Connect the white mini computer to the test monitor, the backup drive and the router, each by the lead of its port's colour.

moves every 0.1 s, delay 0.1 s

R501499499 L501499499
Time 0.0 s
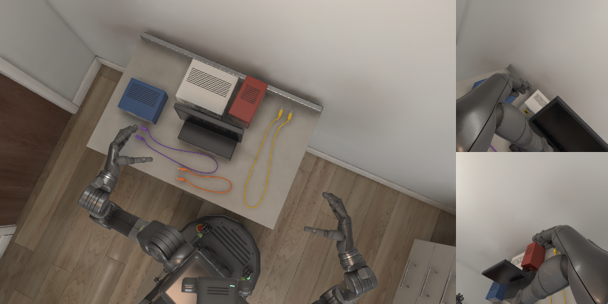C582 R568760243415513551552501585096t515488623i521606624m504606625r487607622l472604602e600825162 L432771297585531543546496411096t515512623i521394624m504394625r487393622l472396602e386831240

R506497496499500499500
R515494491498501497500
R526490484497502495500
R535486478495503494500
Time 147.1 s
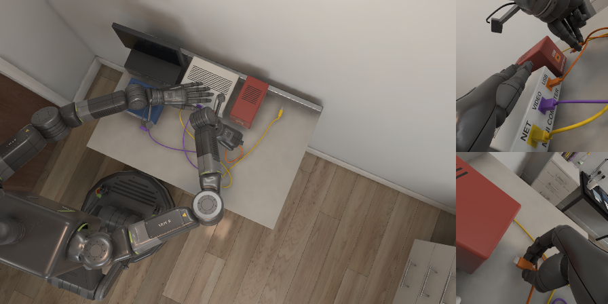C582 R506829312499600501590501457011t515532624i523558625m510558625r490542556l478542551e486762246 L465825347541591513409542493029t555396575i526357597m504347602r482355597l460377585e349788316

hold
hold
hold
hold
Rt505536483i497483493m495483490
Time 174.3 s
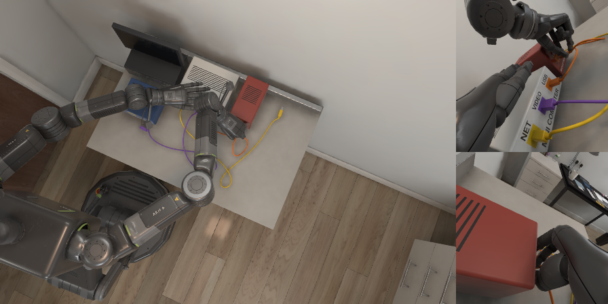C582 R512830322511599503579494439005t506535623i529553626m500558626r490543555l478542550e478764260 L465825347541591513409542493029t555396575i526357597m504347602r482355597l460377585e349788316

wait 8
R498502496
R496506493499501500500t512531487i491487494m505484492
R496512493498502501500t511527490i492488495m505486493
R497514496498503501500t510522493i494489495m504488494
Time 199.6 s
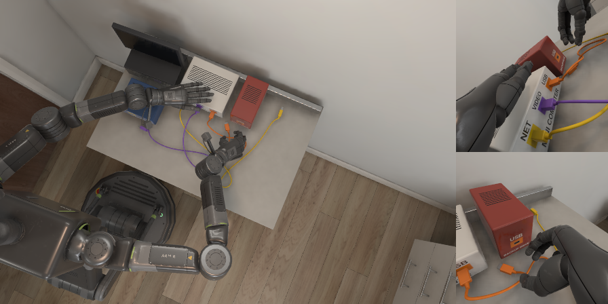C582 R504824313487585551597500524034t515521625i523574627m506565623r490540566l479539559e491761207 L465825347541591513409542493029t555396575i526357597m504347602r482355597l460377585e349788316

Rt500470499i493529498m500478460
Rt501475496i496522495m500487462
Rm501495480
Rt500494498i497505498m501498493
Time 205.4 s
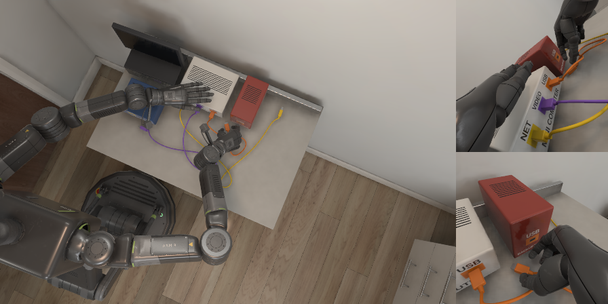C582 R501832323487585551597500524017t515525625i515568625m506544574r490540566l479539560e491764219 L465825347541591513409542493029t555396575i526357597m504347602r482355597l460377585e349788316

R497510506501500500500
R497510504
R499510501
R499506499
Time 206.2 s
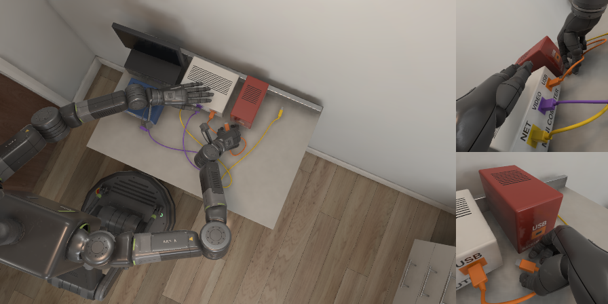C582 R501838325487585552597500525016t515525625i515568625m506544574r490540566l479539560e491767222 L465825347541591513409542493029t555396575i526357597m504347602r482355597l460377585e349788316

hold
hold
hold
Rt499506499i500496500
Rt499506500
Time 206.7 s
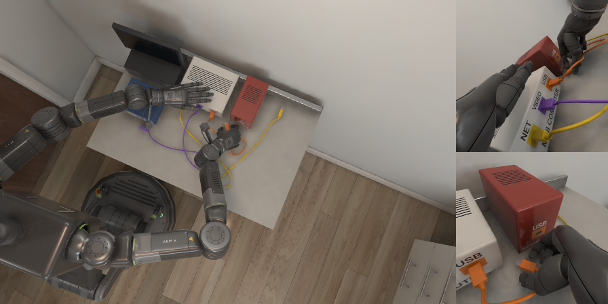C582 R501838325487584552597500525015t516525625i515567625m506544574r490540566l479539560e491767222 L465825347541591513409542493029t555396575i526357597m504347602r482355597l460377585e349788316

Ri500496500
Rt499504500i500496500
Rt499505500i500496500
Rt499505499i500496500
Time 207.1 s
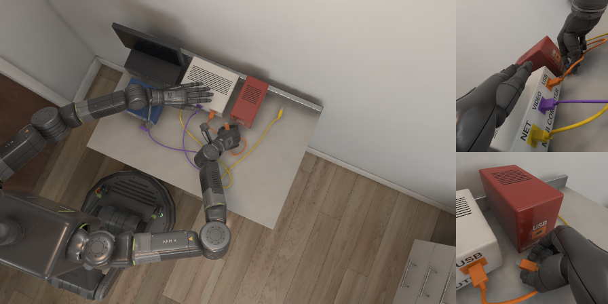C582 R501838325487585552597500525007t516531625i515562625m506543574r490540566l479539560e491767222 L464825347541591513409542493029t555396575i526357597m504347602r482355597l460377585e349788316

Rt498505499i500495500
Rt499505499i501496499
Rt500513496i502488496m500500497r500500497l500500498
Rt502521492i504480492
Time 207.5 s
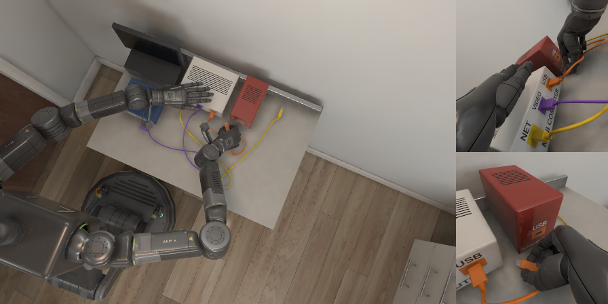C582 R501838325487584552597500524005t516532625i516561626m506544574r490540566l479539559e491767222 L465825347541591513409542493029t555396575i526357597m504347602r482355597l460377585e349788316

Rt502523491i504479491m500500497r500500497l501500497
Rt501520493i503481492m500500497r500500497
Rt500512497i499487496m500500497l501501498
Rt501514496i500485495m500500497r500500497l501500498
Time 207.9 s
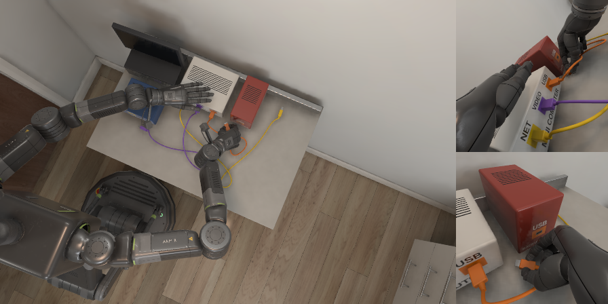C582 R501838325487585552597500524003t516534624i517560626m506544569r490540562l479540556e491767222 L465825347541591513409542493029t555396575i526357597m504347602r482355597l460377585e349788316

Rt501517494i501483493m500500497l500500498
Rt502519493i503481492m500500497r500500497l500500498
Rt501517494i502483493m500500497l500500498
Rt501515495i502486495m500500497r499501498l500501498
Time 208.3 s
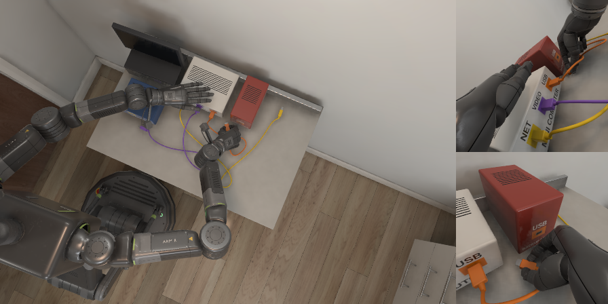C582 R501838325487585552597500525003t516534624i515560625m506544565r491540558l479540553e491767222 L465825347541591513409542493029t555396575i526357597m504347602r482355597l460377585e349788316

Rt501517494i503483494
Rt501519493i503481493m500501498r500501499l500501499
Rt502521492i504479491r500501499l500501499
Rt502522492i504478491
Rt501519493i503481492r500501499l500501499
R499498499t501517494i503482493r500501499
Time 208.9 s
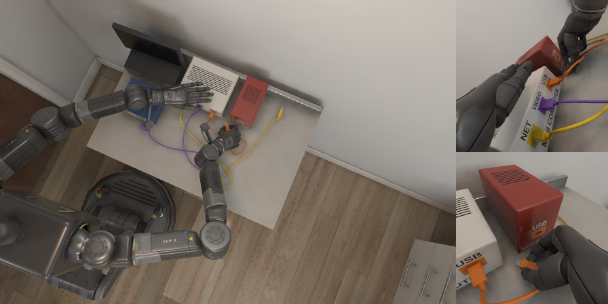C582 R501838325487585552597500525004t517534624i516560625m506545563r490542557l478541551e491767222 L465825347541591513409542493029t555396575i526357597m504347602r482355597l460377585e349788316

R499491498500501500500t501515495i503484495
R500484495500504500500t500510497i501490497r499501499
R501483494500509499500i501489497
R502488492499513499500
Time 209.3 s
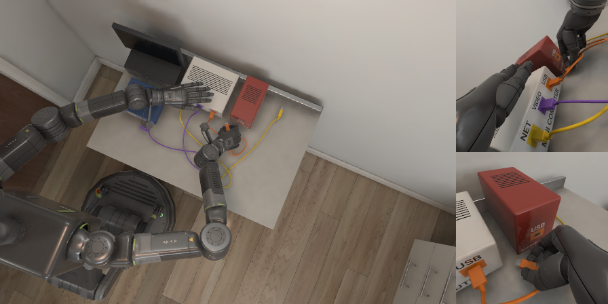C582 R501836324488585552597500523004t516534624i516561626m506545563r490543556l478542551e491766221 L465825347541591513409542493029t555396575i526357597m504347602r482355597l460377585e349788316

R502491492499515499500t501510497
R503492493500516500500
R503494494500516499500e500498509
R503495494499516499500
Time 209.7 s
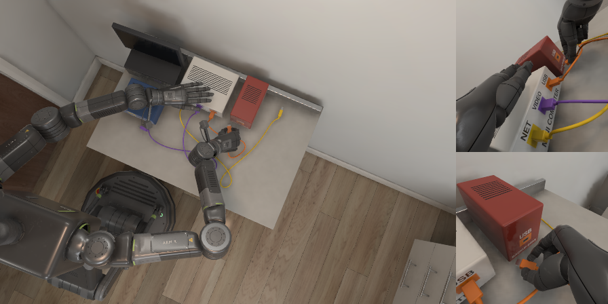C582 R503832321499585553600499503004t516534624i515561626m506545563r490543555l478542551e491766222 L464825347541591513409542493029t555396575i526357597m504347602r482355597l460377585e349788316

R504494495499517499500
R505494496499517499500
R506495497499517499500
R506496497499516499500
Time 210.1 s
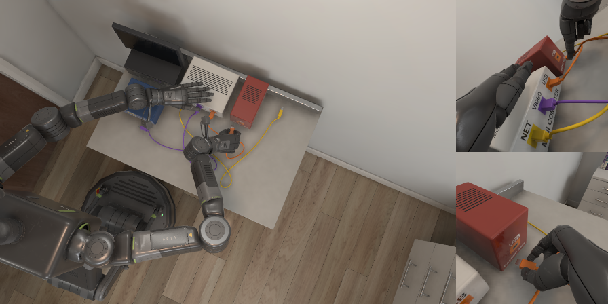C582 R506831319513586550598498478004t517534624i515561626m506545563r490543555l478542551e490766229 L465825347541591513409542493029t555396575i526357597m504347602r482355597l460377585e349788317

R505496498500514499500
R504496500500512499500
R504497503500508500500
R504498506500504500500
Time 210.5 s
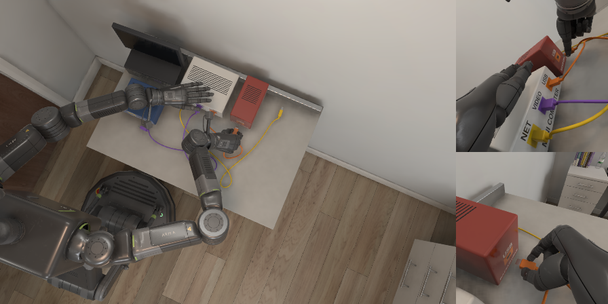C582 R509830319523586547592497461004t517534624i515561626m506545563r490543555l478542551e489767234 L465825347541591513409542493029t555396575i526357597m504347602r482355597l460377585e349788316

R503498505
hold
hold
hold
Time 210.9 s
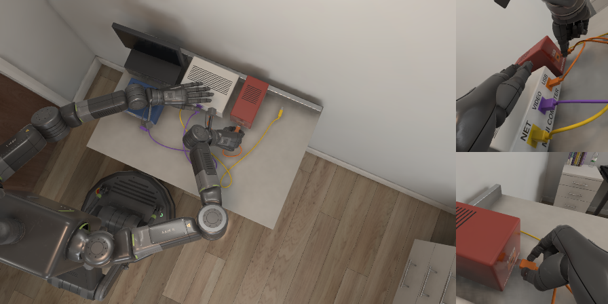C582 R510830321524586546591497459004t517534624i515561626m506545563r490543555l478542551e489767235 L465825347541591513409542493029t555396575i526357597m504347602r482355597l460377585e349788316

hold
R499498501499500498500t501514496i503484494r500500501
R499498503499500496500t501517495i503481493
R499498504499500496500t501518494i503481493
R499498503499500497500
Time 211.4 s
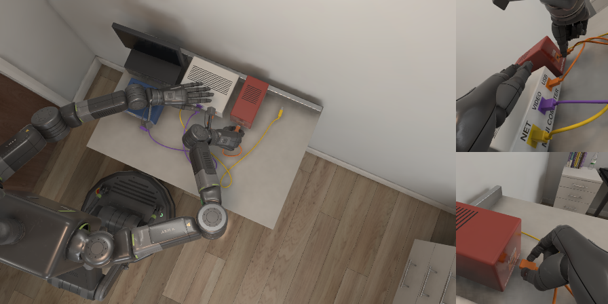C582 R510829321526585545591494459004t517534625i516560625m506545563r490543556l478542551e488767237 L465825347541591513409542493029t555396575i526357597m504347602r482355597l460377585e349788316

Rr500500499
hold
hold
hold
hold
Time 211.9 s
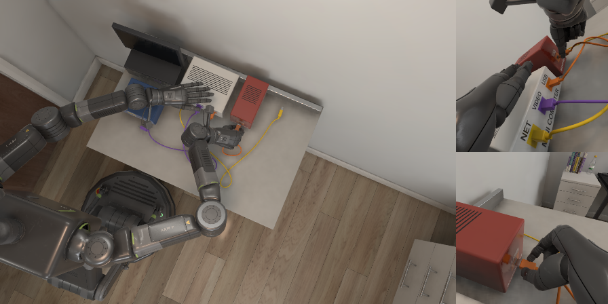C582 R510829322528585545591492459004t517534625i515560625m506545563r490543556l478542551e488767238 L465825347541591513409542493029t555396575i526357597m504347602r482355597l460377585e349788316

R500499500
hold
R500498499
R499498499
R500498500
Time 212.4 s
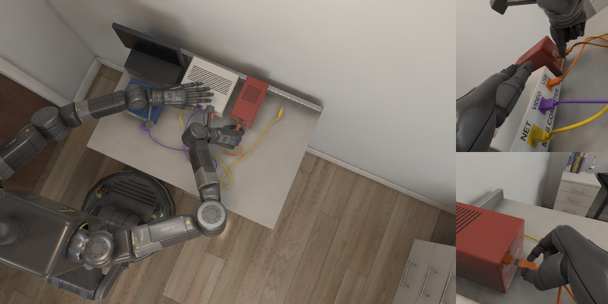C582 R511829322528585545591492459004t517534625i515560625m506545563r490543556l478542551e488767238 L465825347541591513409542493029t555396575i526357597m504347602r482355597l460377585e349788316

R500498502
R500498502
R500498503
Rt502522492i504477491
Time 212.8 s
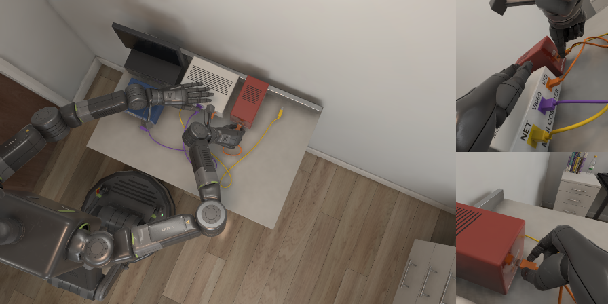C582 R511829322528585544591492459004t516534625i515560625m506545563r490543556l478542551e488768238 L464825347541591513409542493029t555396575i526357597m504347602r482355597l460377585e349788316

Rt503526489i505474488
R499499502501500500500t505529488i506471486
Rt505532485i507468483
Rt506536482i508465480
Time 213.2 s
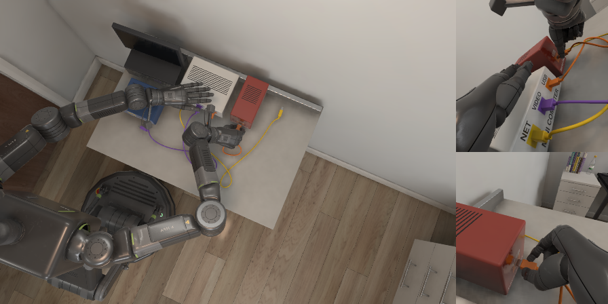C582 R511829323528585545591492459003t516534624i516560625m506545563r490543556l478542551e488768239 L465825346541591513409542493029t555396575i526357597m504347602r482355597l460377585e349788316

Rt506537481i508464479
hold
R499498500t505535483i507466481
R498498499t505533484i507467482
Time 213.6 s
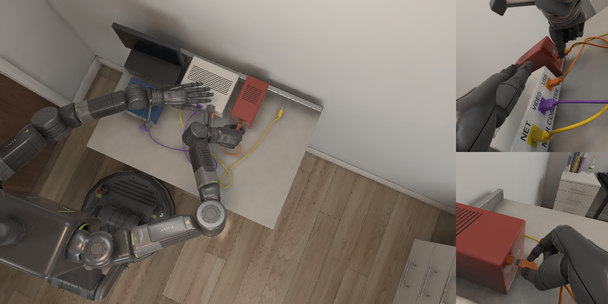C582 R511829322528585545591492459003t516535624i516560625m506545563r490543556l478542551e488768238 L464825347541591513409542493029t555396575i526357597m504347602r482355597l460377585e349788316

R498498498i507468483
R497498498t504532485i507469484
Rt502529487i505472486r500501500
Rt501521492i504479491m500501499
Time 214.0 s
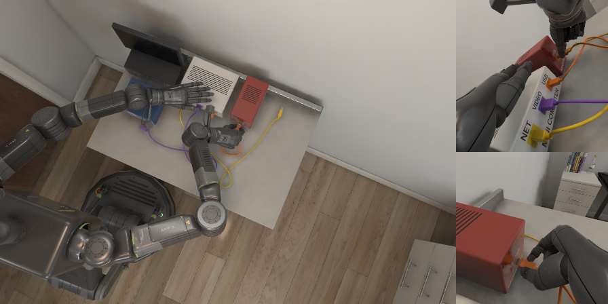C582 R510829322528585545591492459003t518534624i516560625m506545563r490543556l478542551e488768238 L465825347541591513409542493029t555396575i526357597m504347602r482355597l460377585e349788316

Rt500514496i503485495r500501499
hold
Rm500500501
Rt501515495
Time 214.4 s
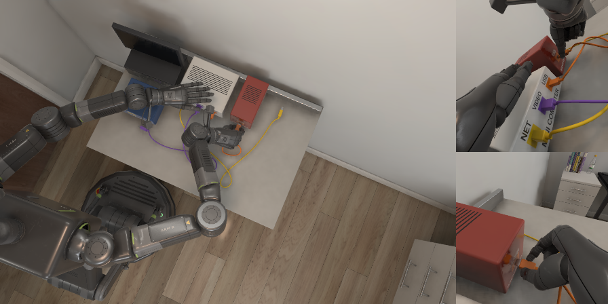C582 R510829322528585545591492459005t517533625i517560626m506546562r490544555l478542550e488768238 L465825347541591513409542493029t555396575i526357597m504347602r482355597l460377585e349788317

hold
hold
R499499499502499502500
R500499498503498504500
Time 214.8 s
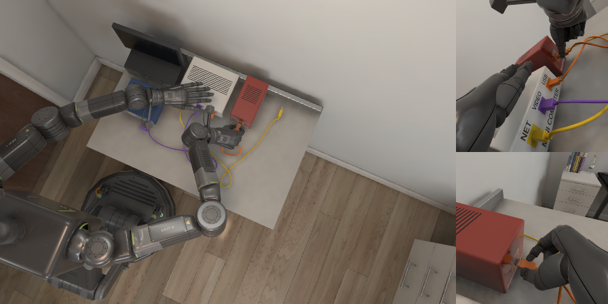C582 R510829322527585546591493459005t517533625i517560626m506546563r490544555l478542550e488768237 L465825347541591513409542493029t555396575i526357597m504347602r482355597l460377585e349788316

R500499498503499504500
hold
hold
hold
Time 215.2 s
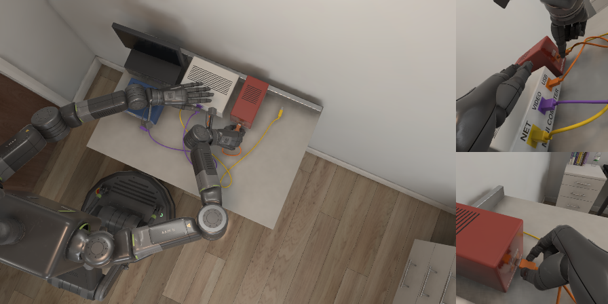C582 R511829322523585548592498460005t517533625i517560626m506546563r490544555l478542550e489767235 L465825347541591513409542493029t555396575i526357597m504347602r482355597l460377585e349788316

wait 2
R499498500
R500498501
R500498502
R500498502
Rt503515495i501485494r500500501
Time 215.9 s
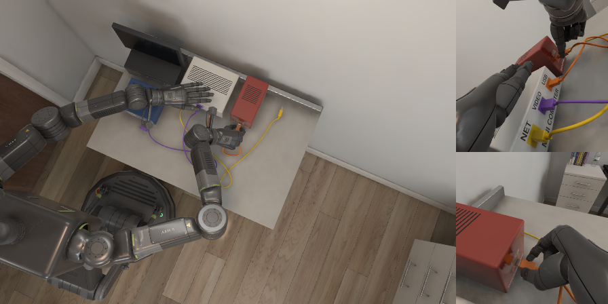C582 R511829322523585548591498460005t516534625i517560626m506546563r490544555l478542550e489767236 L465825347541591513409542493029t555396575i526357597m504347602r482355597l460377585e349788316

Rt504518494i502482493
Rt504521492i503479491
Rt504525490i504477490
Rt504527489i504474488
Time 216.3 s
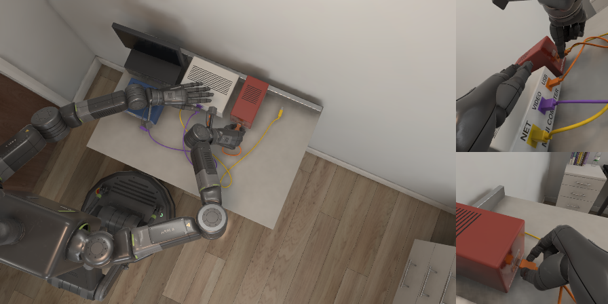C582 R511829322523585548592498460004t517534625i516560625m506546563r490544556l478542551e489767236 L465825347541591513409542493029t555396575i526357597m504347602r482355597l460377585e349788316

Rt504530487i506472487
Rt504531486i506471486
R500499500500499499500
R500499500499499497500
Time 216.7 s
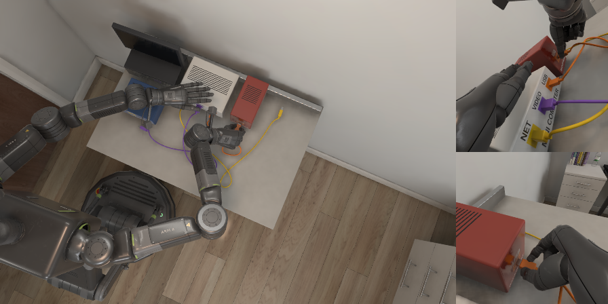C582 R511829323523585548592497460004t517534625i516559625m507546563r490544556l478542551e489767236 L464825347541591513409542493029t555396575i526357597m504347602r482355597l460377585e349788316

R499499500498499496500
R499499501498499495500
R500498501498499495500
R499499501499499495500
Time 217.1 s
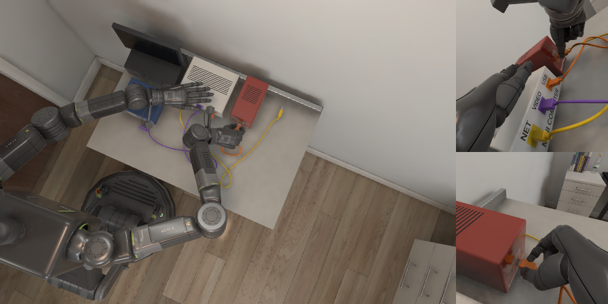C582 R511829323527584546592492462004t517534625i516559625m507546563r490544556l478542551e488768237 L465825347541591513409542493029t555396575i526357597m504347602r482355597l460377585e349788316

hold
R500499501500499500500
R501498501501500503500
R501498500502500504500
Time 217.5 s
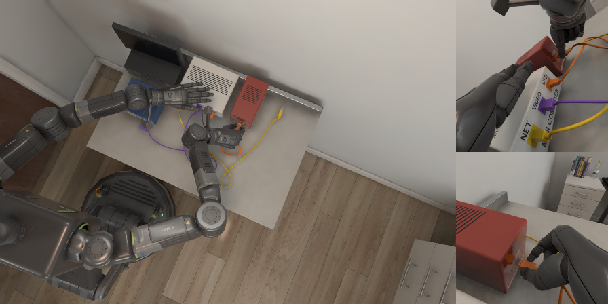C582 R511829323527584546592491463004t517534625i516560625m507546563r490544556l478542551e488768237 L465825347541591513409542493029t555396575i526357597m504347602r482355597l460377585e349788316

hold
R500499501
R500499501500500499500
hold
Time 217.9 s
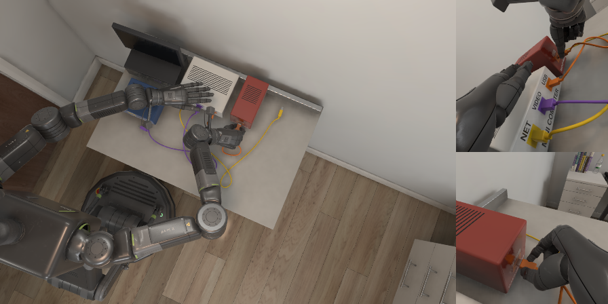C582 R511829323526584547592493463004t517534625i516560625m506546563r490544556l478542551e488768236 L465825347541591513409542493029t555396575i526357597m504347602r482355597l460377585e349788316

hold
hold
R499499500
R499499499
R499499499
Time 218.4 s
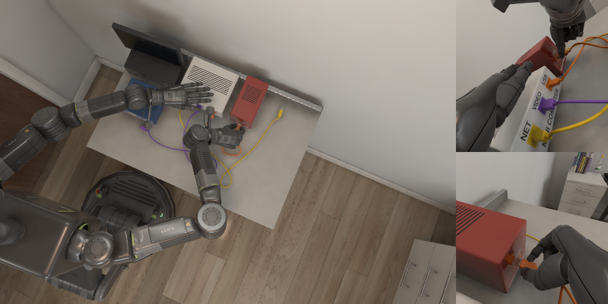C582 R511829323526584547592492463004t517534625i516560625m507546563r490544556l478542551e488768236 L464825347541591513409542493029t555396575i526357597m504347602r482355597l460377585e349788316

Rt503530486i506470485
R498498499
hold
R498499500t502527489i505473488
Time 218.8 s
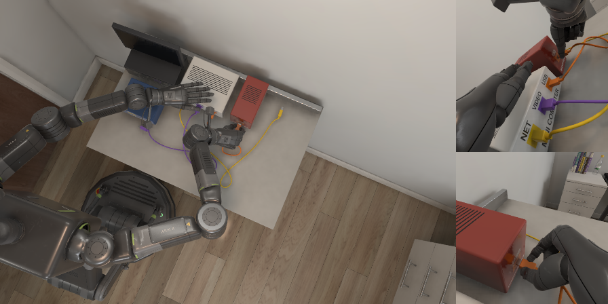C582 R511829322526584547592492463004t518534624i516560625m507546563r490544556l478542551e488768236 L465825347541591513409542493029t555396575i526357597m504347602r482355597l460377585e349788316

Rt500519493i503481492m500500499r500500499
R499499501t500514496i503485495
hold
Rt501516495i503483494
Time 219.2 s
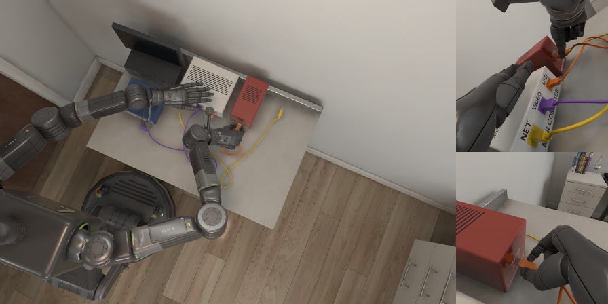C582 R511830322526584547592492462005t517533625i516560625m507546562r490543555l478542551e488768236 L465825347541591513409542493029t555396575i526357597m504347602r482355597l460377585e349788316

Rt502519493i503480492m500500501
Rt502522491i504477490
Rt502525490i504475489
Rt502528488i505472487
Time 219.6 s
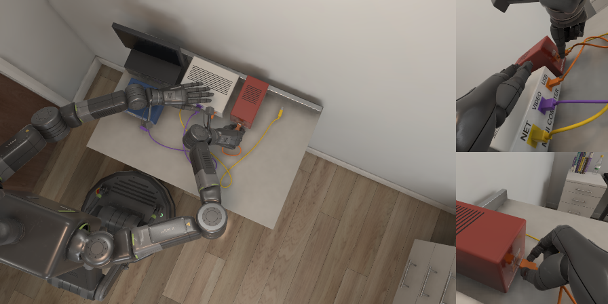C582 R511830323526584547592492463004t517534625i515560625m507546562r490543555l478542551e488768236 L465825347541591513409542493029t555396575i526357597m504347602r482355597l460377585e349788316

Rt503530487i506470485
R499498501
hold
hold
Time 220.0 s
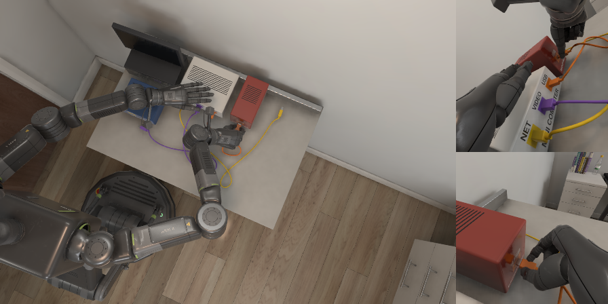C582 R511829323526584547592492463004t517534625i516560625m507546563r490543555l478542551e488768237 L465825347541591513409542493029t555396575i526357597m504347602r482355597l460377585e349788316

R498499500
hold
hold
hold
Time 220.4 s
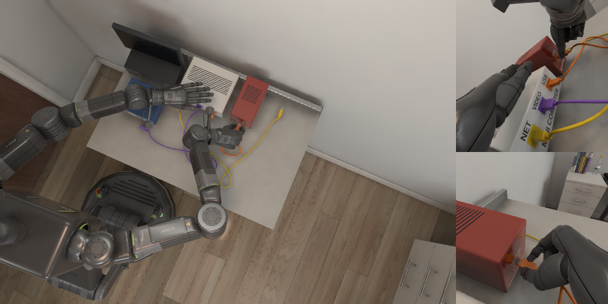C582 R511830323526584547592492462004t517534625i516560625m507546563r490543555l478542551e488768237 L465825347541591513409542493029t555396575i526357597m504347602r482355597l460377585e349788316

R499500500
hold
hold
hold
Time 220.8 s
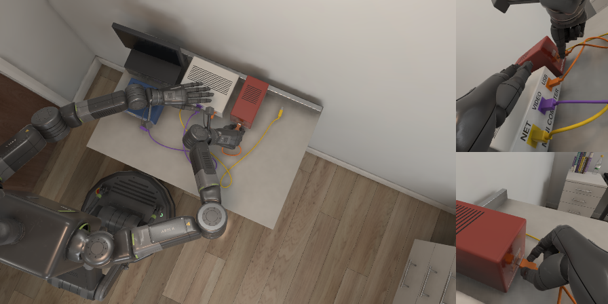C582 R511830323526584547592492463004t517534625i516560625m507546563r490543555l478542551e488768236 L465825347541591513409542493029t555396575i526357597m504347602r482355597l460377585e349788316

hold
R499500501
hold
R499499502
hold
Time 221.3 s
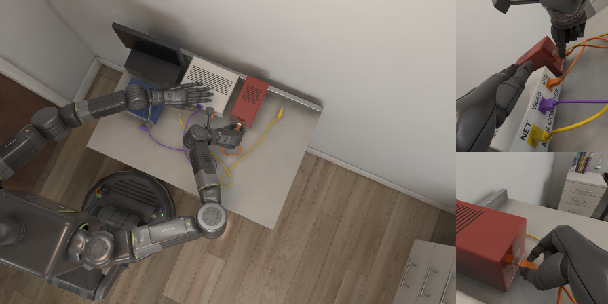C582 R511830323526584547592492462004t517534625i516560625m507546563r490543555l478542551e488768237 L465825347541591513409542493029t555396575i526357597m504347602r482355597l460377585e349788316

hold
hold
R500499501500500501500
R500499502501500502500
R500498502502500503500
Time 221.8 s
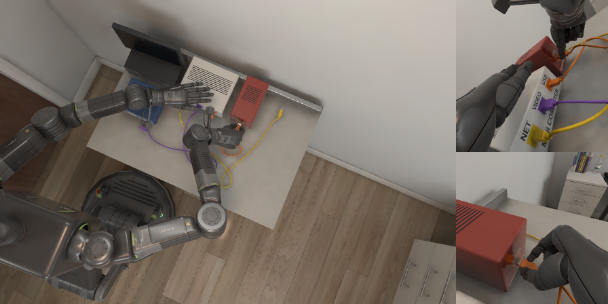C582 R511830323525585547592494462004t517534624i516560625m507546563r490543555l478542551e488768237 L465825347541591513409542493029t555396575i526357597m504347602r482355597l460377585e349788316

hold
R500499502500500499500
R499499503498500496500
R499499503498500495500
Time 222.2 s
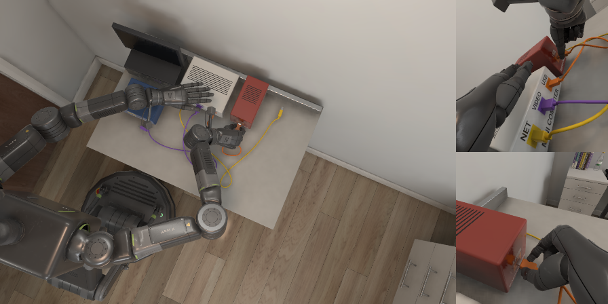C582 R511830323526584547592493462004t516534624i516560625m507546563r490543555l478542551e488768237 L465825346541591513409542493029t555396575i526357597m504347602r482355597l460377585e349788316

R499499503498500495500
R499499503500499498500
R500499502501500502500
R500499502
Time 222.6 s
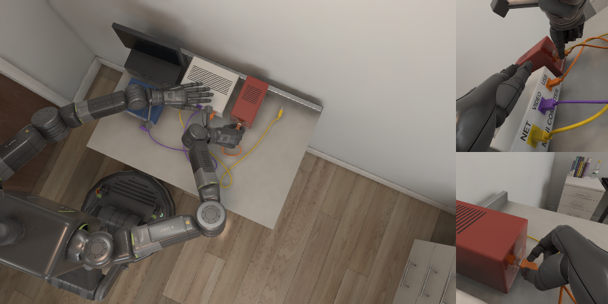C582 R511830323528584546592490462004t516534624i516560625m507546563r490543555l478542551e488768238 L464825346541590513409542493029t555396575i526357597m504347602r482355597l460377585e349788316

hold
hold
R500499503501499502500
R500499503502499504500
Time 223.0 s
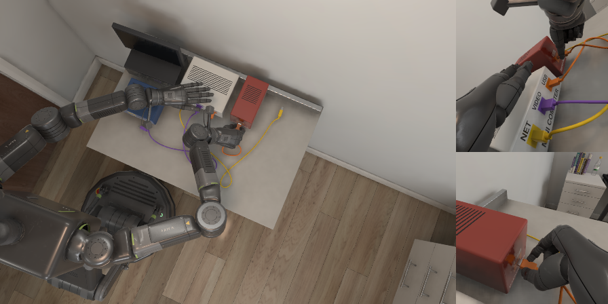C582 R511830323526585547592492462004t516534624i516560625m507546563r490543555l478542551e488768237 L464825346541590513409542493029t555396575i526357597m504347602r482355597l460377585e349788316

R501499503503499505500
R501499503503499504500
R500499503501498501500
R499499504499498498500
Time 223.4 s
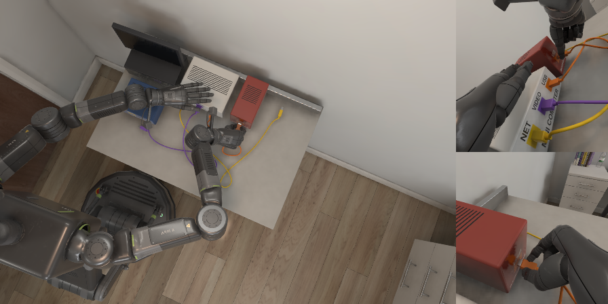C582 R511830323522584549593498463004t515534624i516560625m507546563r490543555l478542551e489768235 L465825346541590513409542493029t555396575i526357597m504347602r482355597l460377585e349788316

R499499504498499496500
R499499505498500496500
R499499505500500498500
R500499504501499501500
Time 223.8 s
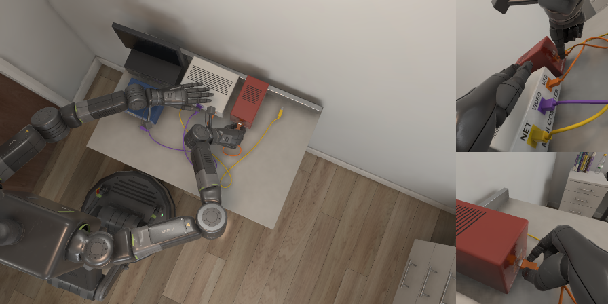C582 R511830323525585547593493463004t514534624i516560625m507546563r490543555l478542551e488768237 L464825346541590513409542493029t555396575i526357597m504347602r482355597l460377585e349788316

R500499504502499502500
hold
hold
Rt508530487
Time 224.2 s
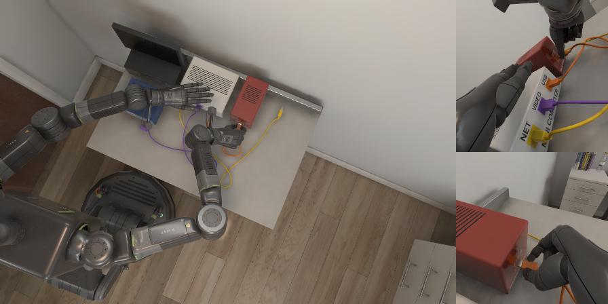C582 R512830323523584548593495464004t514535624i516560625m507546563r490543555l478542551e488768236 L465825346541590513409542493029t555396575i526357597m504347602r482355597l460377585e349788316

hold
hold
R499500504501502502500
R499500503501505503500
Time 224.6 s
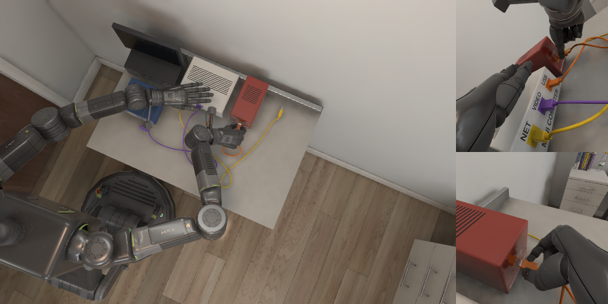C582 R512830323523584548593496463004t515534624i516560625m507546563r490543555l478542551e488768236 L464825346541590513409542493029t555396575i526357597m504347602r482355597l460377585e349788316

R499500503502506504500
R499500503502506504500
R500500503503505505500
R500500504502503504500
